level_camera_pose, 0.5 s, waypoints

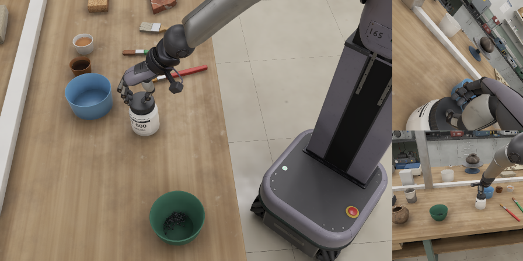R -142 754 659, -4 100 -1, -100 -4 3, 20, tips 13 29 101, 19 61 106, 3 61 104, -10 63 102. Camera 865, 0 80 60, 100 1 0
R465689415496600499400496503020t500500500i500500500m500500500r500500500

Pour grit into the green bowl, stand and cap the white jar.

R466694416500600500400500505060t499466502i498502500m500512503
